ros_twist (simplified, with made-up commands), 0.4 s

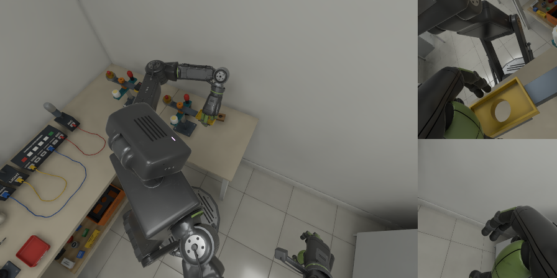R 302 -411 303, 0 0 -100, 97 26 0, 53, tips 15 13 124, 24 81 125, 6 81 125, -10 40 66, -21 39 60. L 371 236 227, 2 2 -100, 86 51 3, 73, tips 15 -3 124, 23 -90 126, 6 -90 125, -10 -40 62, -21 -39 57. Base. Camera 68 -233 1017, 26 40 -88, 83 -55 -1

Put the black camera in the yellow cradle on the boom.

right_twist: {linear: {x: 0.000, y: 0.000, z: 0.000}, angular: {x: 0.00, y: 0.00, z: 0.00}}
right_gripper: {position: 0.054}
right_thumb: {thumb_x: 0.000, thumb_y: 0.000, thumb_z: 0.000}
right_index: {index_x: 0.000, index_y: 0.000, index_z: 0.000}
right_middle: {middle_x: 0.000, middle_y: 0.000, middle_z: 0.000}
right_ring: {ring_x: 0.000, ring_y: 0.000, ring_z: 0.000}
right_little: {little_x: 0.000, little_y: 0.000, little_z: 0.000}
left_twist: {linear: {x: 0.033, y: 0.082, z: 0.048}, angular: {x: 0.00, y: 0.05, z: 0.54}}
left_gripper: {position: 0.071}
left_thumb: {thumb_x: 0.000, thumb_y: 0.000, thumb_z: 0.000}
left_index: {index_x: 0.000, index_y: 0.000, index_z: 0.000}
left_middle: {middle_x: 0.000, middle_y: 0.000, middle_z: 0.000}
left_ring: {ring_x: 0.000, ring_y: 0.001, ring_z: 0.007}
left_little: {little_x: -0.001, little_y: -0.001, little_z: 0.003}
cmd_vel: {linear: {x: 0.000, y: 0.000}, angular: {z: 0.000}}
